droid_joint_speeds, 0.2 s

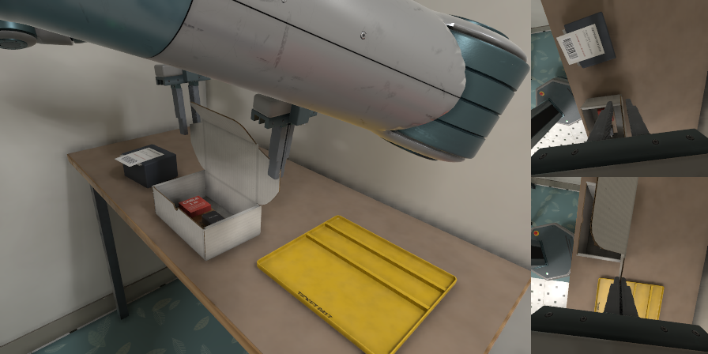R joints 62 46 -69 98 -106 85 -22, 622 -268 186, 5 13 -99, 94 -35 0, 2. L joints 70 9 -70 56 71 -89 -68, 735 38 185, -5 -13 -99, 94 -35 0, 30. Torso joints 843. Base. Camera 33 -536 502, 80 40 -46, 46 -89 4

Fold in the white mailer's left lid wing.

[0.00, 0.00, 0.00, 0.00, 0.00, 0.00, 0.00, 1.00, 0.00, -0.01, 0.00, -0.01, 0.00, 0.00, -0.01, 0.77, 0.000, 0.000, 0.000, 0.00]
